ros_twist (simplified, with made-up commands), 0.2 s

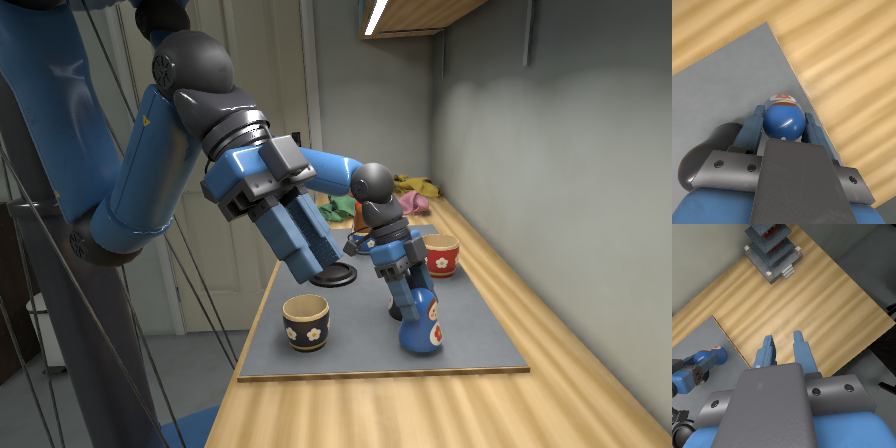R 461 -436 296, 51 -29 -81, -50 -87 0, 28. L 606 -188 93, 32 -27 -91, -63 -77 0, 54. Base. Camera 498 -786 449, -4 95 -32, 100 3 -6

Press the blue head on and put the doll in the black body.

right_twist: {linear: {x: 0.000, y: 0.000, z: 0.000}, angular: {x: 0.00, y: 0.00, z: 0.00}}
right_gripper: {position: 0.028}
left_twist: {linear: {x: -0.009, y: 0.068, z: 0.179}, angular: {x: 0.00, y: 0.00, z: 0.00}}
left_gripper: {position: 0.044}
cmd_vel: {linear: {x: 0.000, y: 0.000}, angular: {z: 0.00}}
